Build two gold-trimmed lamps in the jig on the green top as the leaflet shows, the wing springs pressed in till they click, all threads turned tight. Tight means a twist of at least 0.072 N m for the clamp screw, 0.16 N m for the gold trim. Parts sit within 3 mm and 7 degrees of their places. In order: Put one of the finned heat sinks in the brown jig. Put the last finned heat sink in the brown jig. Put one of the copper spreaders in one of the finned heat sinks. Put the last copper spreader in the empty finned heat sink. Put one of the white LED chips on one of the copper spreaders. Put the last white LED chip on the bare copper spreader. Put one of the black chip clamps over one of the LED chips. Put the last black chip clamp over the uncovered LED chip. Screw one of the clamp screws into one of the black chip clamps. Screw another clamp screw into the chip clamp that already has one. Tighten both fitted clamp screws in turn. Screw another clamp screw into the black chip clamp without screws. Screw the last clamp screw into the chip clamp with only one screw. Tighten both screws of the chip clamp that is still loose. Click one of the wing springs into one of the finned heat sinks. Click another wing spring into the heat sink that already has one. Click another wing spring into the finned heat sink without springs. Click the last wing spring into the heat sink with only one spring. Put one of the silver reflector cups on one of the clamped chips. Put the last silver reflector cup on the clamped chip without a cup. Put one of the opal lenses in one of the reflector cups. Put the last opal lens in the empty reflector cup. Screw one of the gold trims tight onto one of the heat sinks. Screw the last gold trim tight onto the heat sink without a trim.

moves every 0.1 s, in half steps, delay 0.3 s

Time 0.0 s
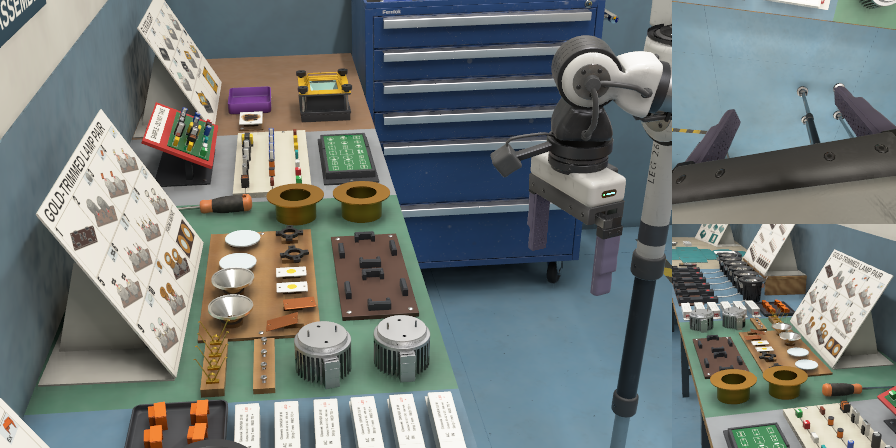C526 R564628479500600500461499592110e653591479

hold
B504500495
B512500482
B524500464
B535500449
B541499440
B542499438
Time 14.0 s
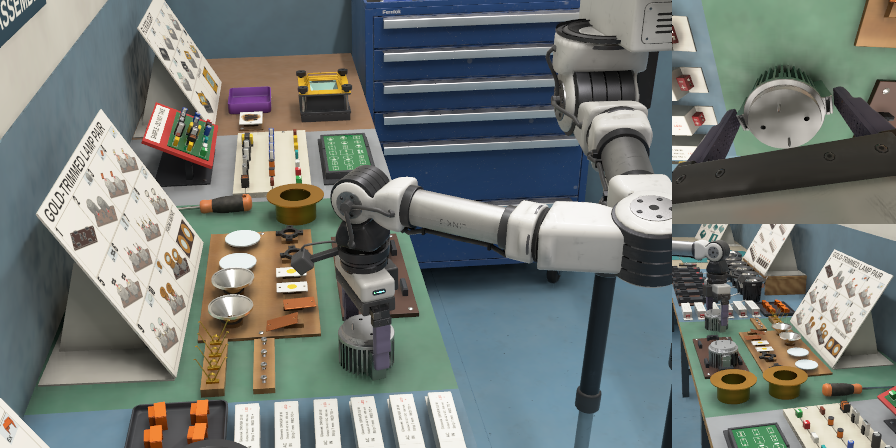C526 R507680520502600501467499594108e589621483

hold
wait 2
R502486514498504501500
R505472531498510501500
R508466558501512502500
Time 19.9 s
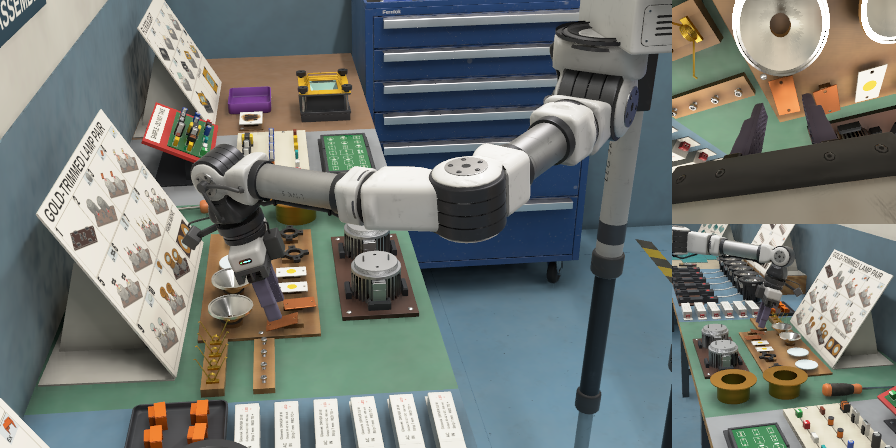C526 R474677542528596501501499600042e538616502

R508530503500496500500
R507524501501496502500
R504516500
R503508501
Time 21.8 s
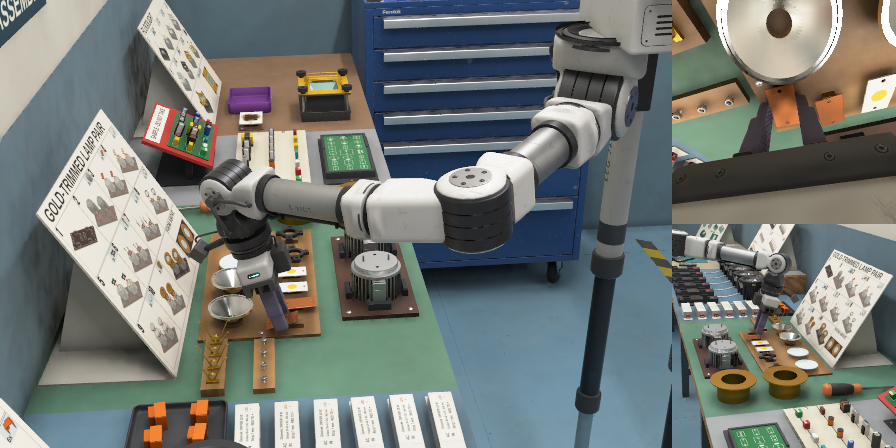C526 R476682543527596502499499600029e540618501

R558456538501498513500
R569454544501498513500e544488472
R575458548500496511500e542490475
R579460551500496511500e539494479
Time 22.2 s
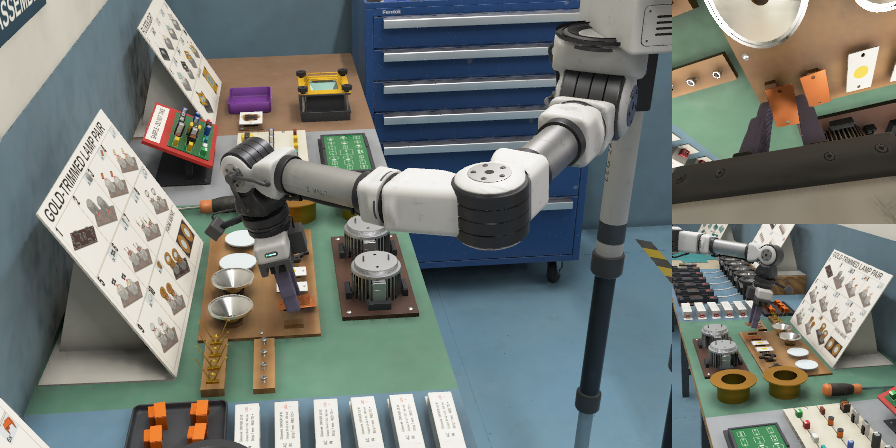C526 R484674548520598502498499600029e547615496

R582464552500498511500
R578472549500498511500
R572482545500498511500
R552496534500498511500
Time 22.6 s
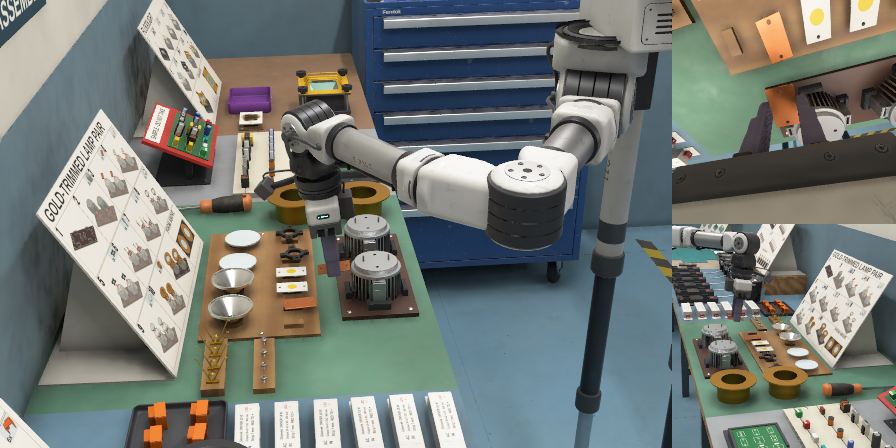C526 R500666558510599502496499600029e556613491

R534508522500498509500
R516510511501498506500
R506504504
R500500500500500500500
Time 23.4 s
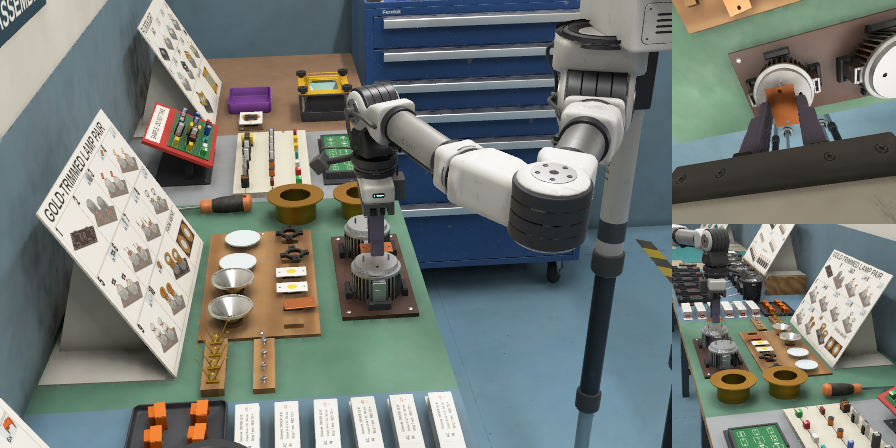C526 R512665566501600501494499600029e560613489

R500516500
R500516500
R500512500
R500514500
R500516500
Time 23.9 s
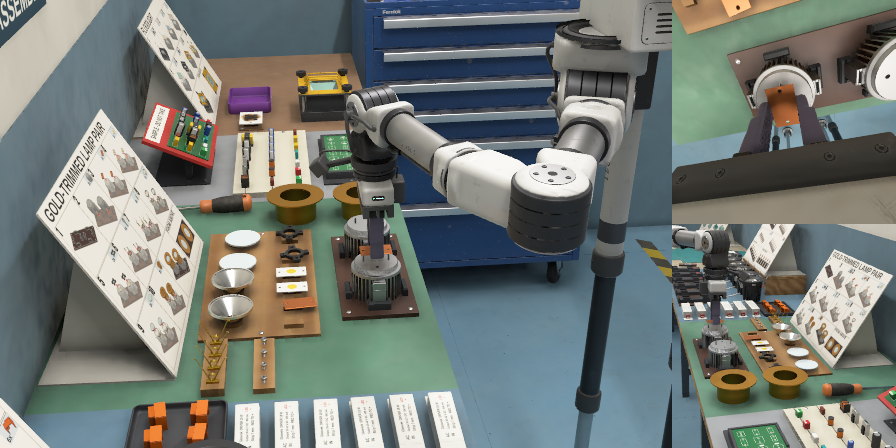C526 R512667566501600501494499600029e560614489

R500512500
R500506500
hold
hold
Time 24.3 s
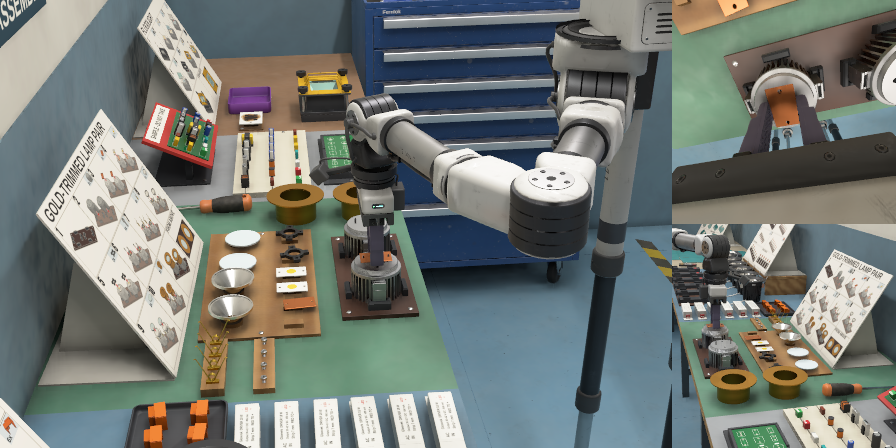C526 R512670566501600501494499600029e560615489

R500504500
R500506500500498500510
R500506500500498500508
hold
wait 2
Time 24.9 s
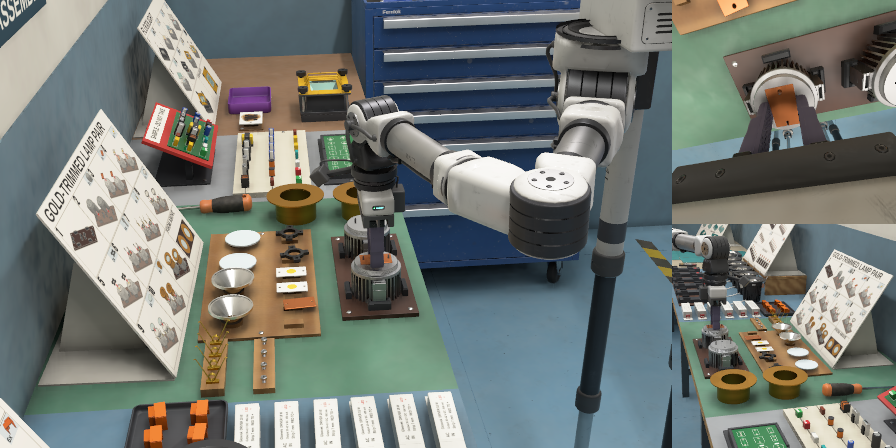C526 R512670566501600501493499600029e560615489

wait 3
R500498500
R497492499
R488486497
R473488492502498499500
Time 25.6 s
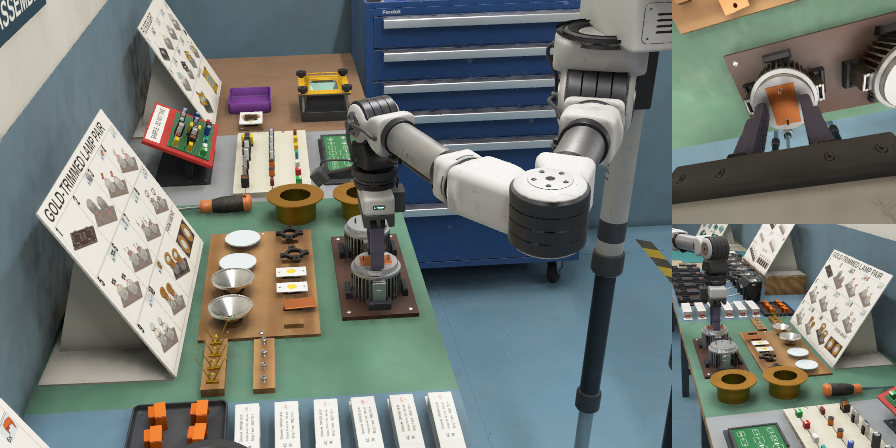C526 R512670566501600500493500600037e560615489

R450498485500496500500
R431510478500494500505e480510509
R419520474500494500500
R416528473500494500500
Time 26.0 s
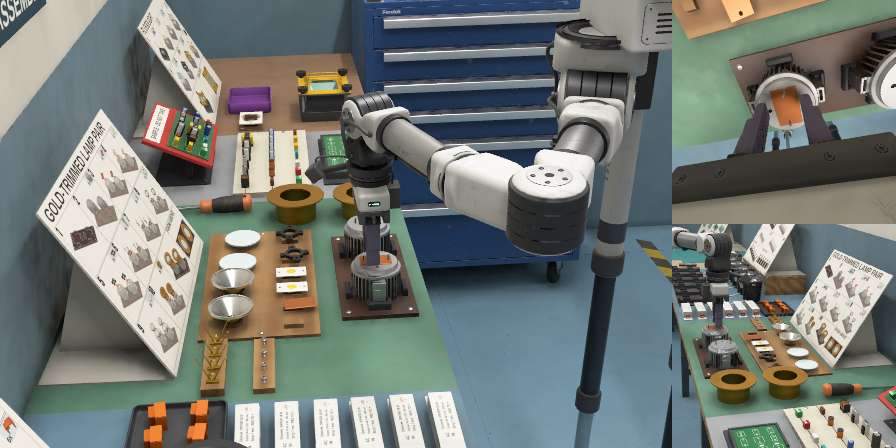C526 R508668565501600501492499600037e558613490

R422530475
R429530478501496502500
R449526483501496502500
R469522489500496500500
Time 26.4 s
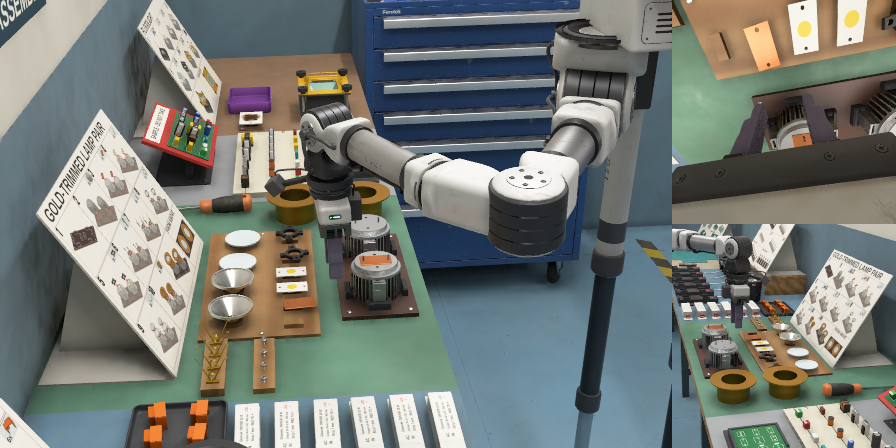C526 R489673559502600501488499599042e552616493

R485512496498496501500
hold
R500500500
hold
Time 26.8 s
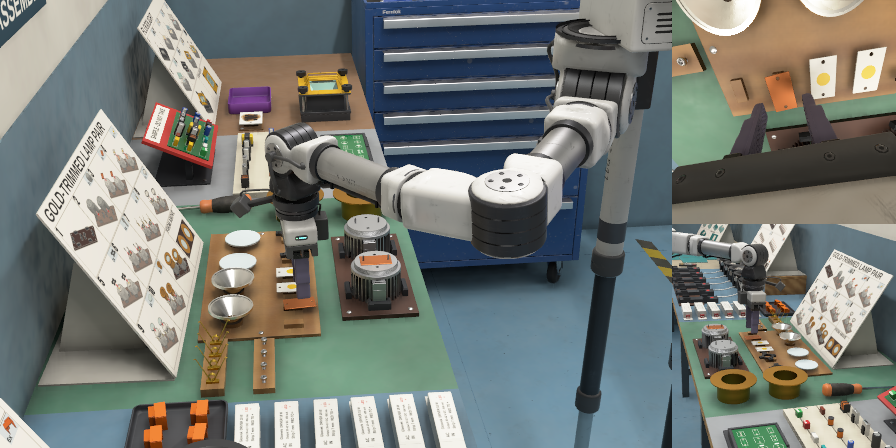C526 R482678556502600502485499599042e549618495

hold
hold
R500520500
R500538500
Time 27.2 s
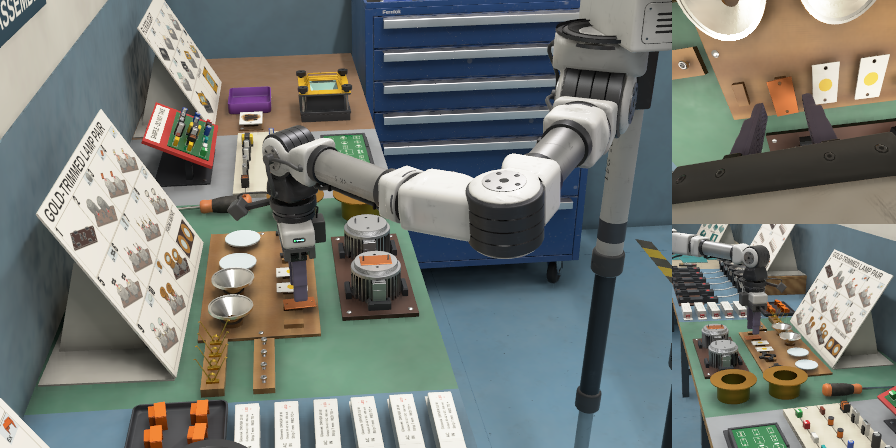C526 R482678556501600501484499599042e549617495

R500534500
hold
R500502500
R500500500500500500479
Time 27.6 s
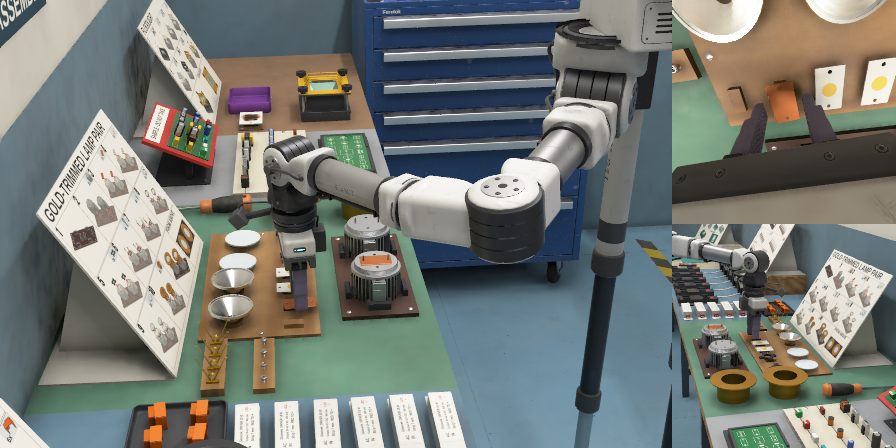C526 R482684556501600501484499599042e549620495

hold
hold
hold
hold
hold
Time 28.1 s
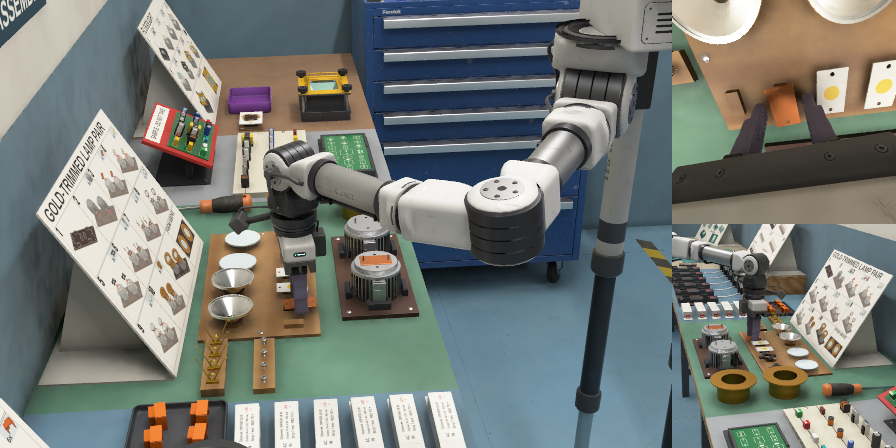C526 R482684556501600501484499599038e549620495

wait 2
R502480504500502500500
R507460510e499490498
R522454534501504502500
R539460559
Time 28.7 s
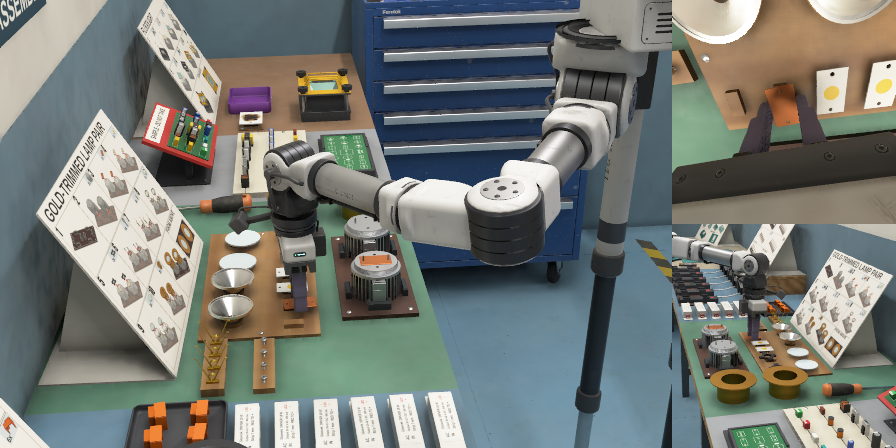C526 R482683556501600501484499599029e549619495

R548466575500504500500
R550470579
R551472580499504498500
R551474580500504500500
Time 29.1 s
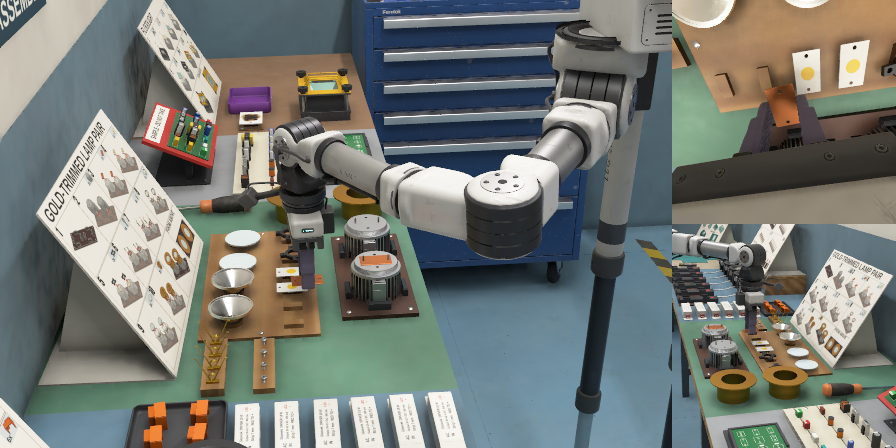C526 R487674565500600501487499599029e546617496

R551478582502504499500
R551480582502504499500
R549482577500504500500e454498540
R543486568500504500500
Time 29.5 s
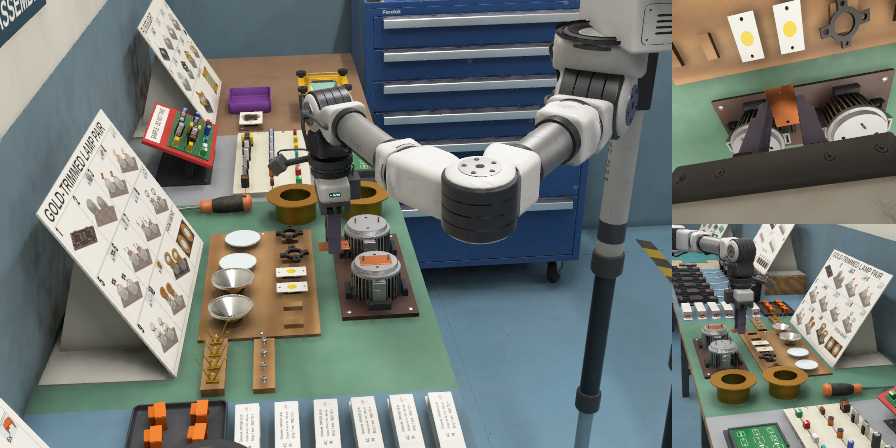C526 R498668582500600501490499599029e538614502

R531494552
R522500534502504499500
R512502517
hold
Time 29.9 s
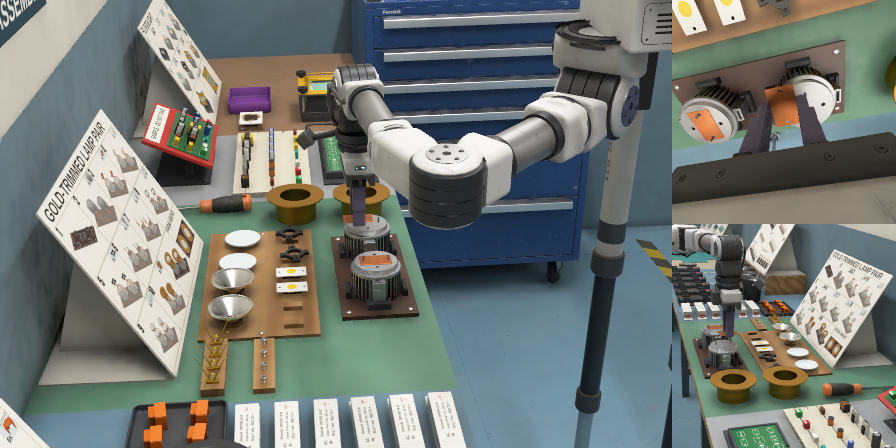C526 R508665598500600501492499600029e529613510

hold
hold
R499506503
R500512504500502500500
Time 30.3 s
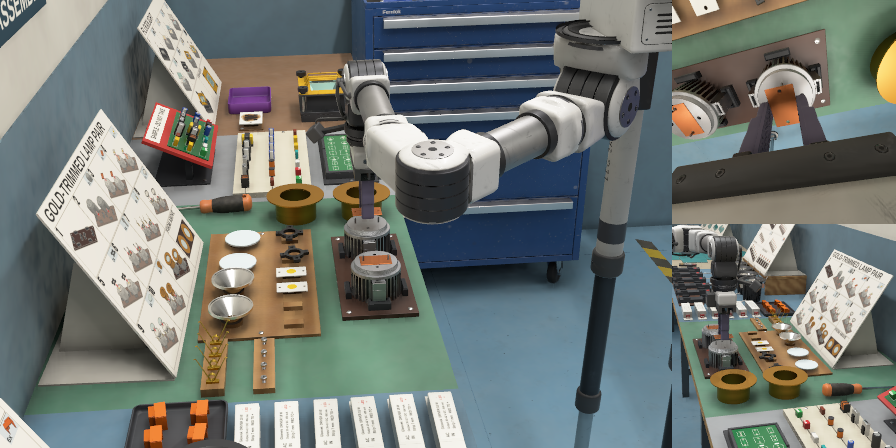C526 R510665601501600502494498600029e528613511

R501514502
R500512500
R500514500
R500516500
R500512500
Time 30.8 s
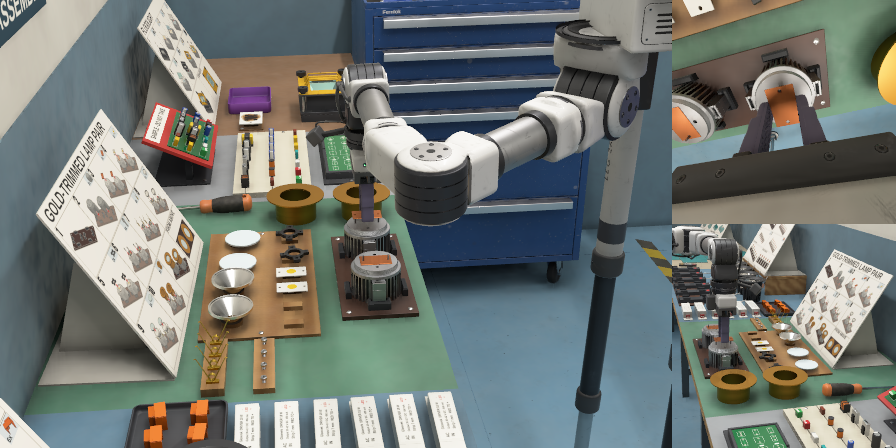C526 R510668601501600502495498600029e528615512

hold
R500502500
hold
hold
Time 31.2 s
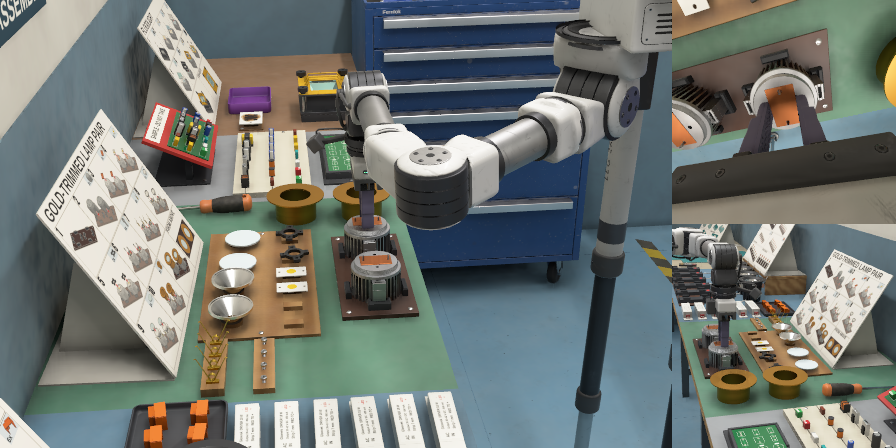C526 R510670601500600501495499600029e528616512

R500504500
R500506500500500500510
R500506500500500500508
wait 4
R499498498
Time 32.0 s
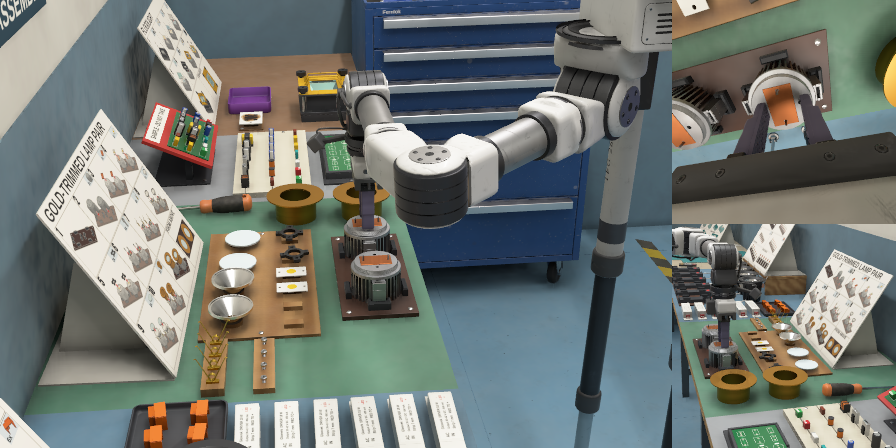C526 R510670602500600501495499600036e528615512

R498490496
R492480491
R481476482
R462484462
R445496443500498500505
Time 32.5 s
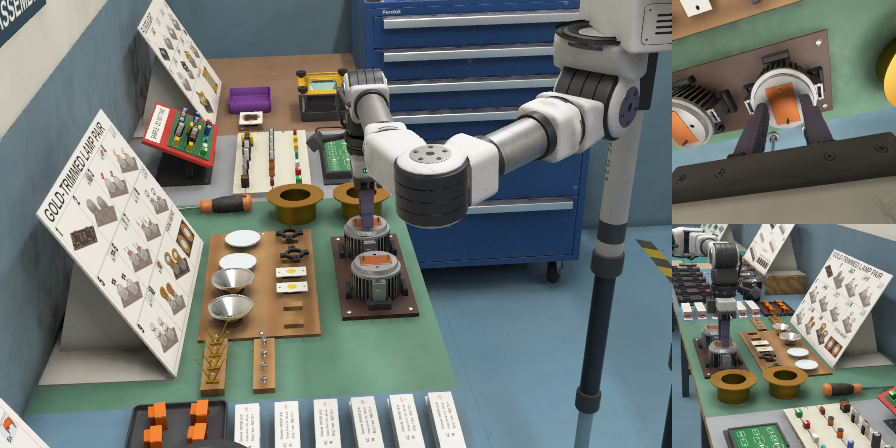C526 R509668601500600501495499600037e528614511

R435510430e533506470
R431520428e532516473
R431526428
R434530429
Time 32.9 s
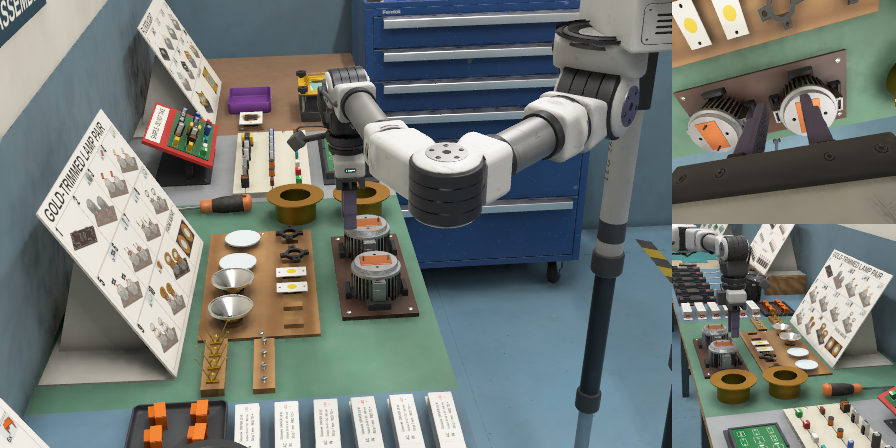C526 R499667590501600502494498600037e534613506

R438532433
R444532442498500501500
R457528458
R473522473
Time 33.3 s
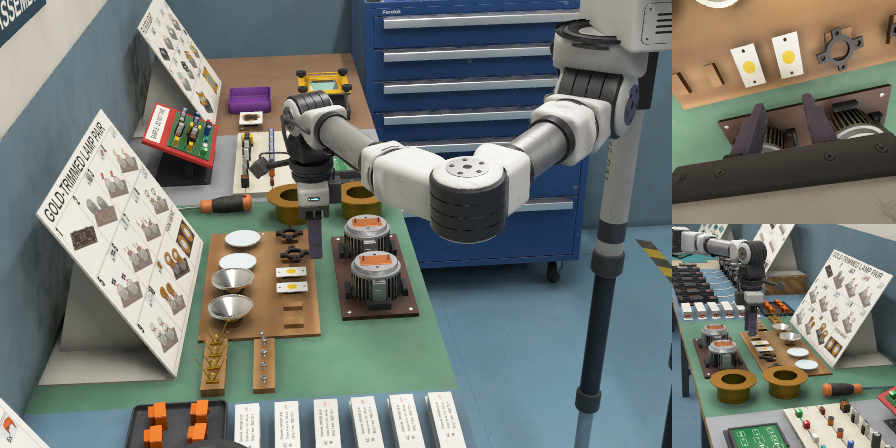C526 R485673575501600502494498600042e539616501

R487512486500500500500
R496504495
hold
hold
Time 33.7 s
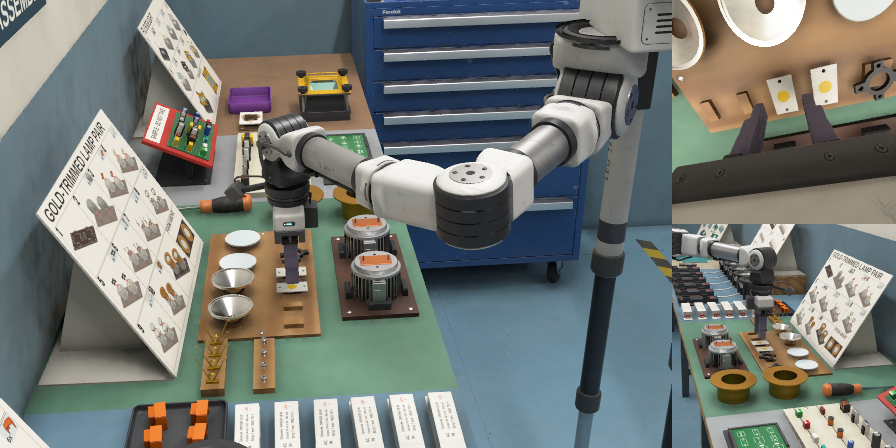C526 R478678568501600501494499600042e540618501

hold
R501522502
R502540504
R502532504500498500500
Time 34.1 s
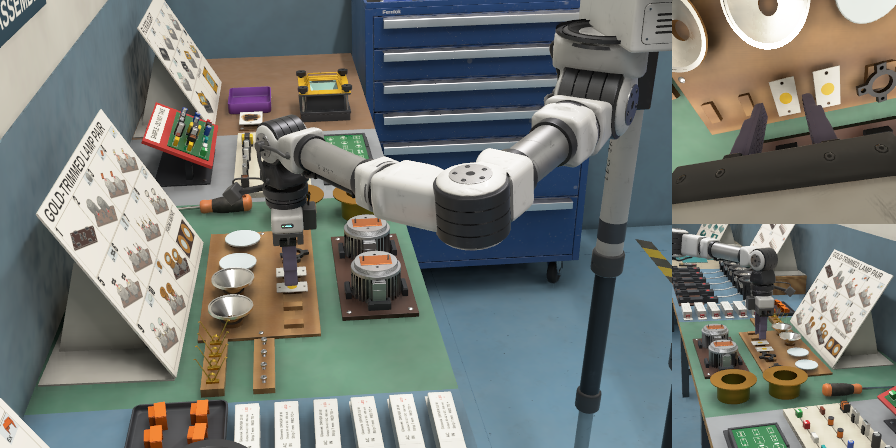C526 R478678568501600501494499600042e540618501

R499512503
R500502500
hold
R500500500500500500479
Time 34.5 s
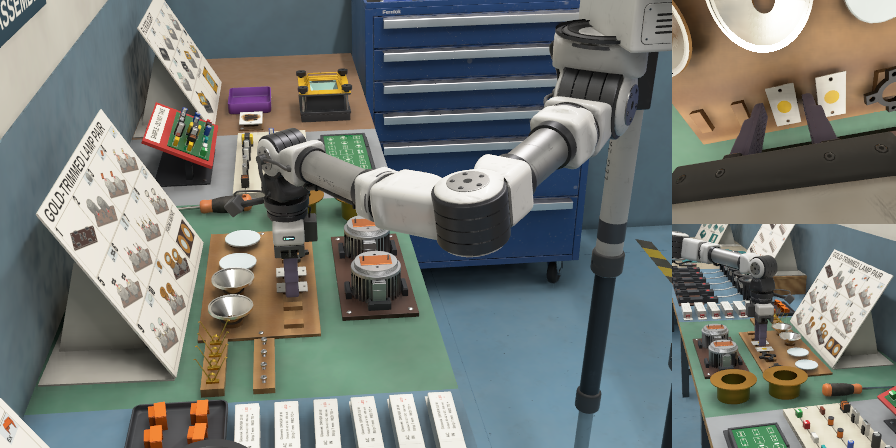C526 R478683569501600501493499600042e540620502

hold
hold
hold
hold
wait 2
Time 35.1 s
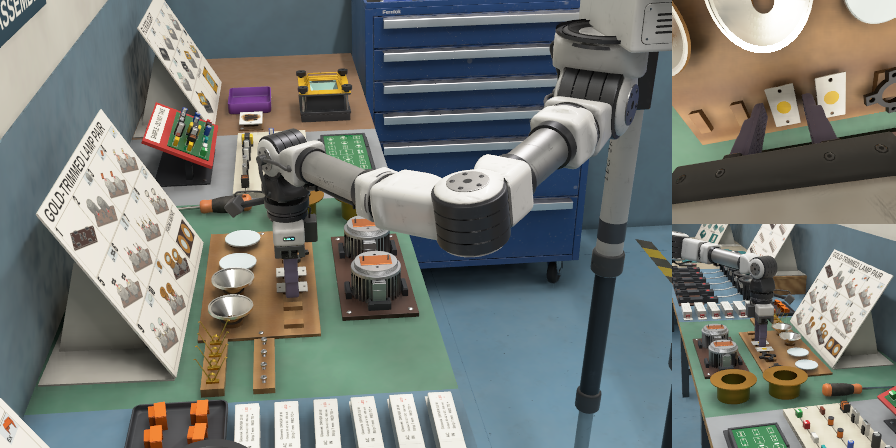C526 R478683569501600501493499600031e540620502

hold
R508478499
R521456497
R546440495500502500500e525478478
R569438494e539480470
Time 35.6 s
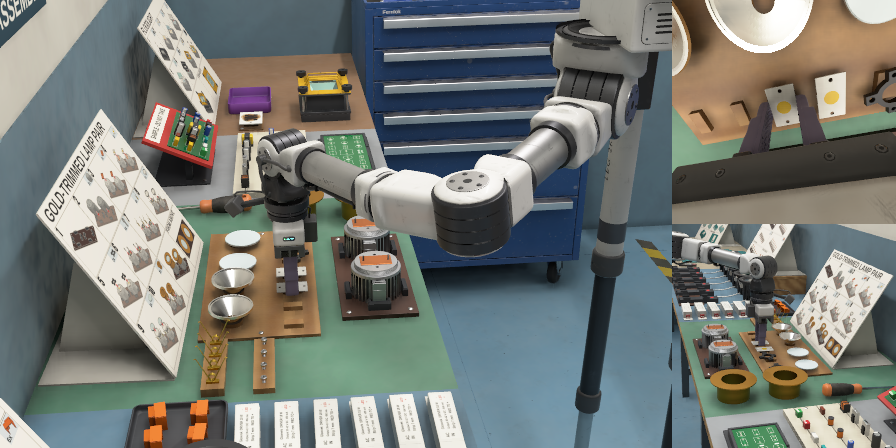C526 R479682569501600501493499600029e540619501

R586442493
R594450491
R594462491
R591474493
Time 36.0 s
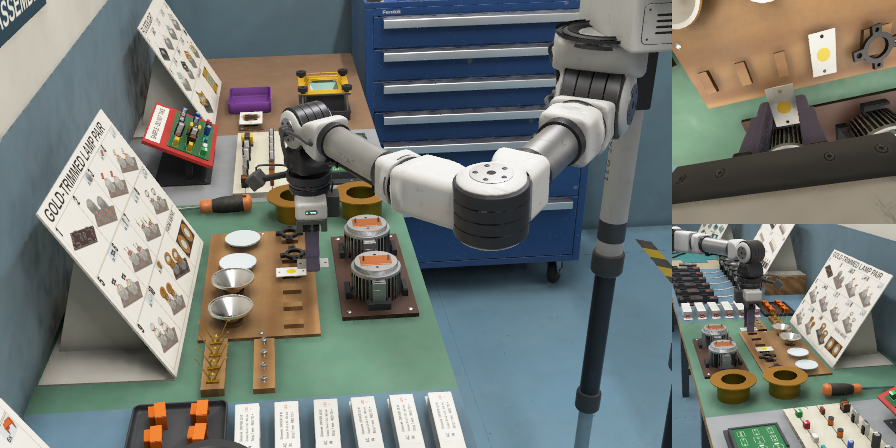C526 R492669568500600501494499600029e548614495

R567494494
R542510497
R519512498
R506504499
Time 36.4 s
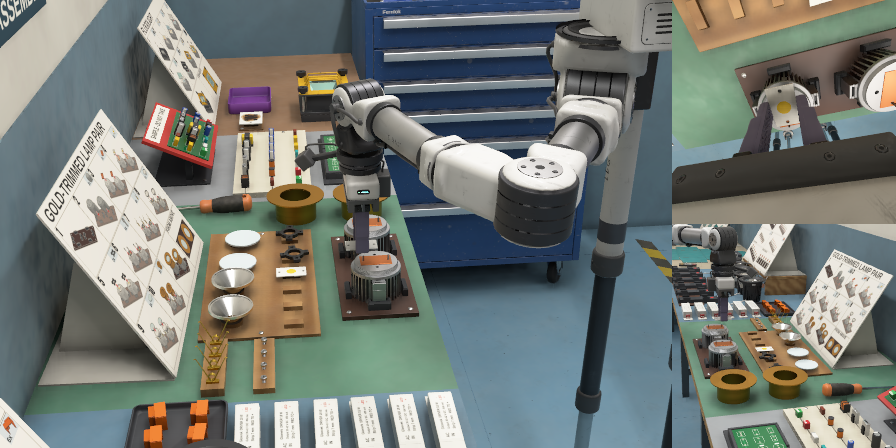C526 R510663566500600501494499600029e559612489

hold
R500500500
hold
hold
R501508502
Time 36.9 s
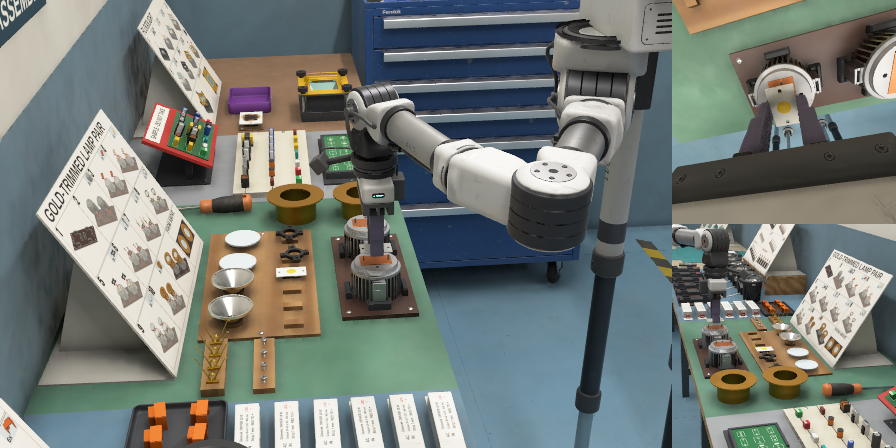C526 R512665566501600501494499600029e560612489

R501514502
R501514502
R500512500
R500512500
R500512500
R500508500
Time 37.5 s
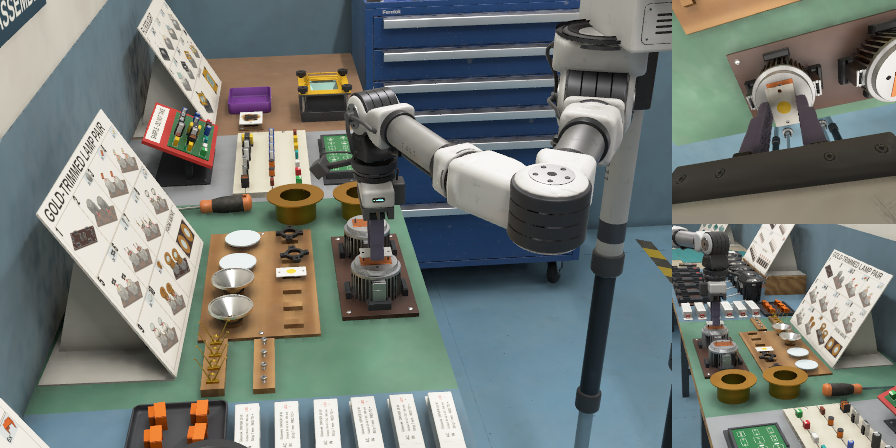C526 R512667566501600501494499600029e560614489

R500506500e502510499
hold
hold
hold
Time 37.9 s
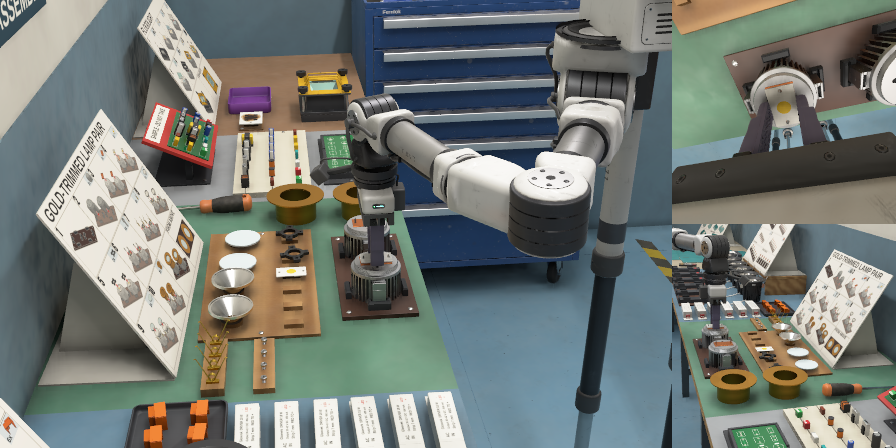C526 R512669566501600501494499600029e560615489

R500500500500500500510
R500500500500500500508
hold
hold
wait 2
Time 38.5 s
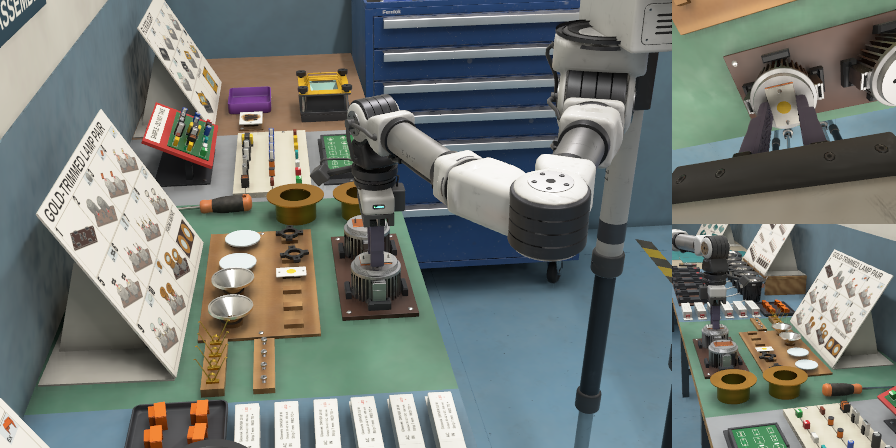C526 R512670566501600501494499600029e560615489

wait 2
R489484505
R473470512
R443478525
R418500536500500500505
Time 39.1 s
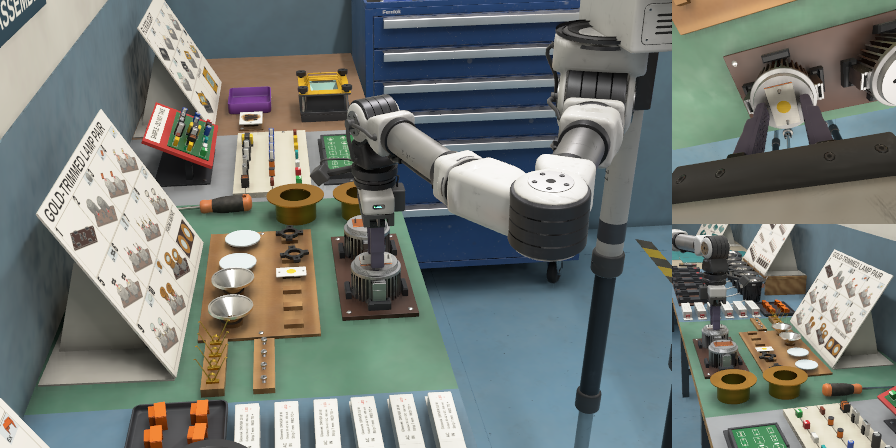C526 R511669566501600501494499600037e559615489

R405520542
R405530542
R410536539
R418538536e443520549
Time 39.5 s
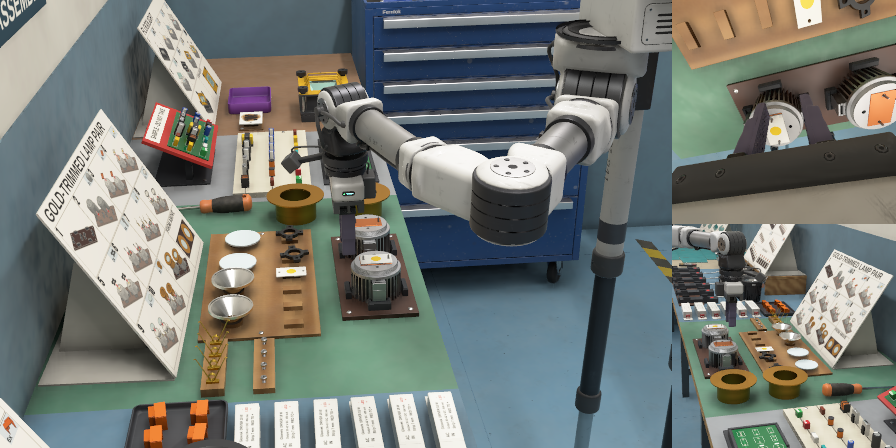C526 R494668574501600501494499600042e545613497

R440536526e459522540
R462528517e474516526
R482516508e490508511
Re497502503
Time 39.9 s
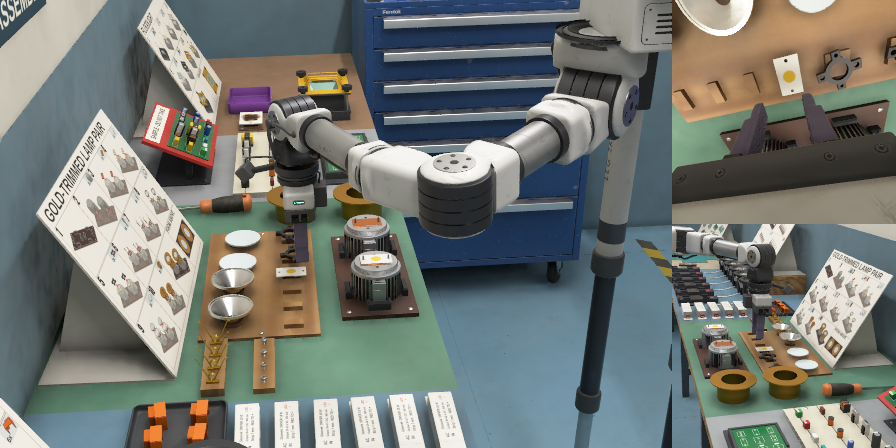C526 R480675580502600501494499600042e533617507

hold
hold
hold
R501514502
R501528502
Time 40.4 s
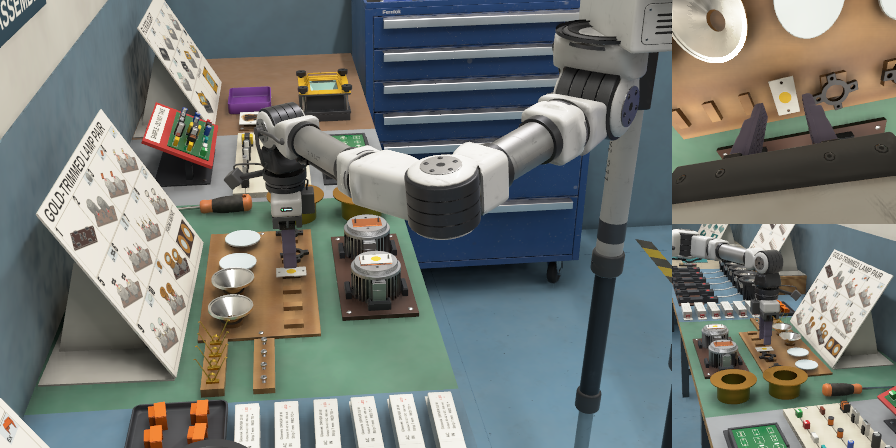C526 R477677581501600501494499600042e532617508

R501532502
R500524500
R500516500
hold
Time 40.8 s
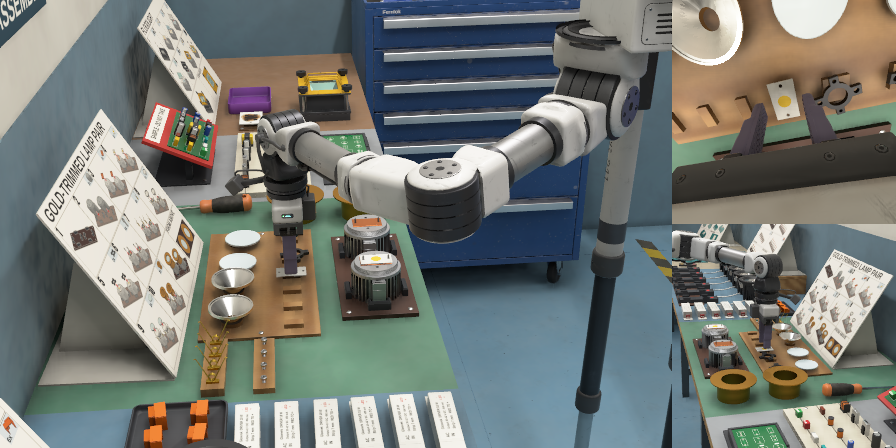C526 R477681582501600501494499600042e532620509

hold
R500500500500500500479
hold
hold
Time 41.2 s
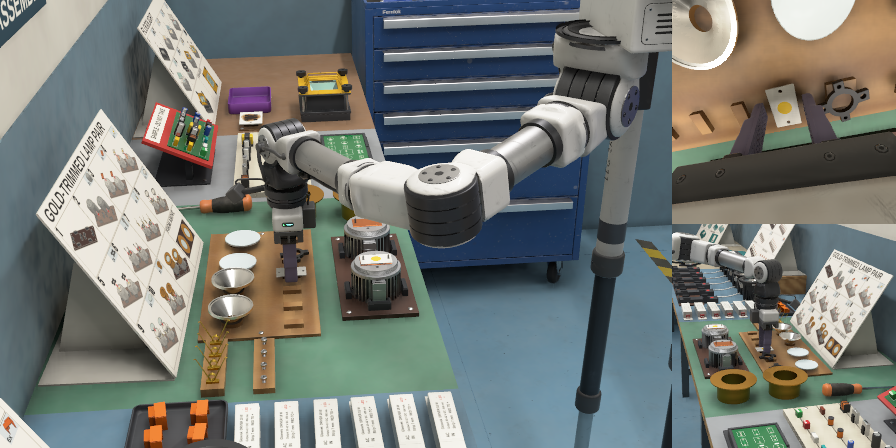C526 R477683582501600501494499600042e532620509

hold
hold
hold
hold
hold
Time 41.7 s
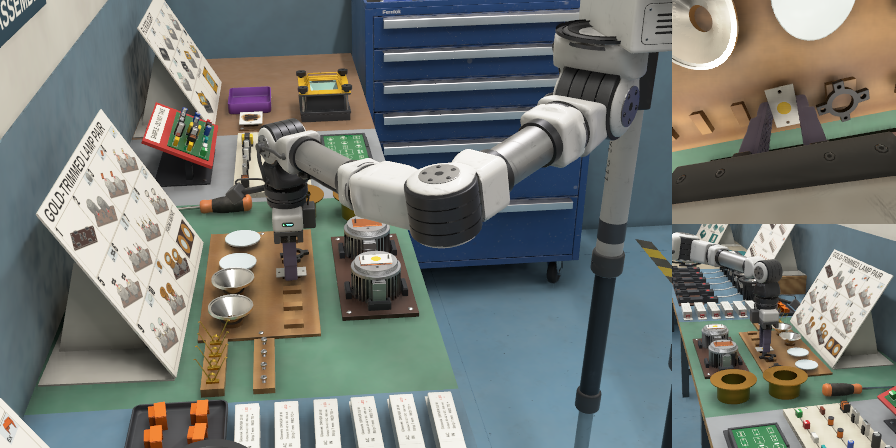C526 R477683582501600501494499600029e532620509

R503480503
R510458507
R526442515
R544438526e499478498
R560446537
R569456544
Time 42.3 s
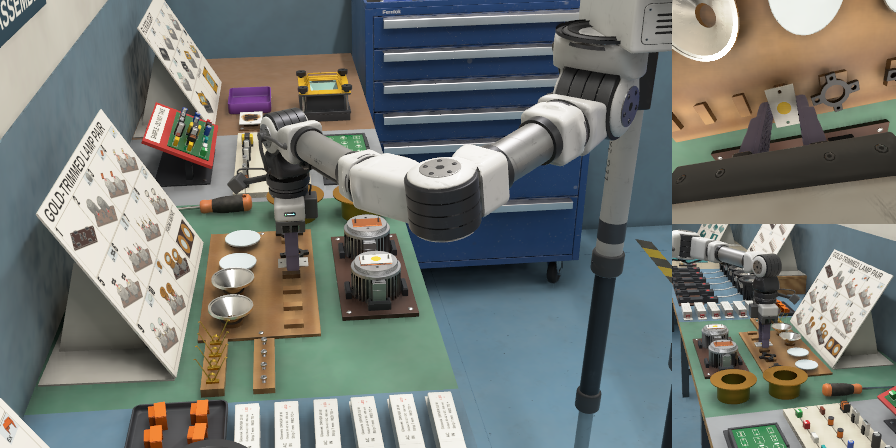C526 R480676583501600501494499600029e532617508

R577468545
R579476546
R575484546
R566492541
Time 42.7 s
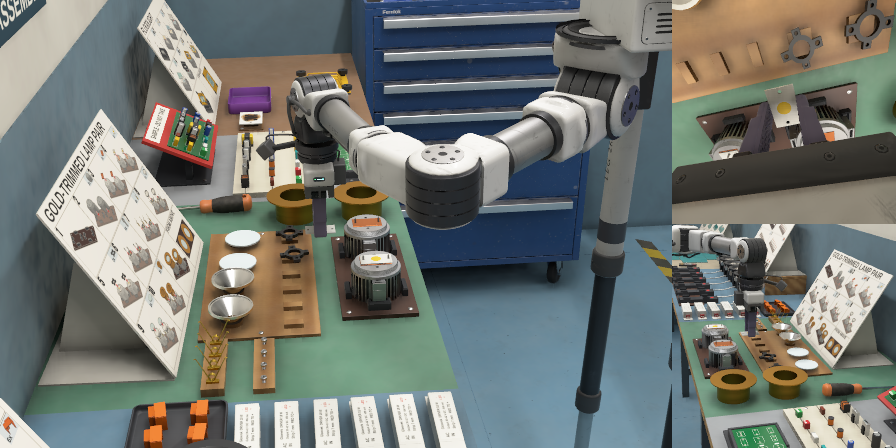C526 R494666592500600501494499600029e531613509

R550500530
R533506520e490512513
R516506511e495510504
R505502502500502500500e498504505
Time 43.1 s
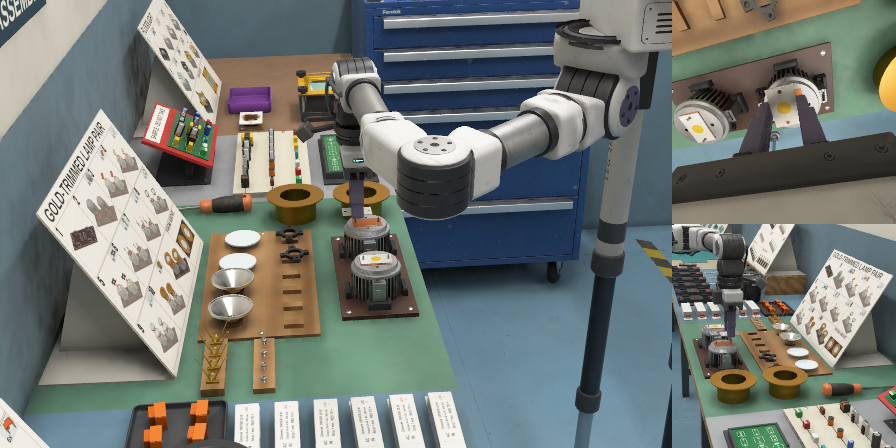C526 R508664600501600501494499600029e528612511

R500500500
R500500500500500500500
hold
hold
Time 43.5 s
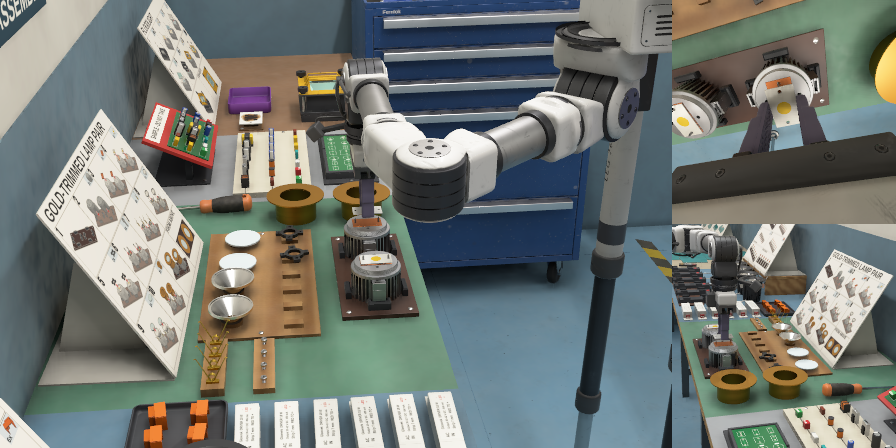C526 R510665601501600501495499600029e527613512

R499506498
R499514498
R499516498
R499512498
R500512500
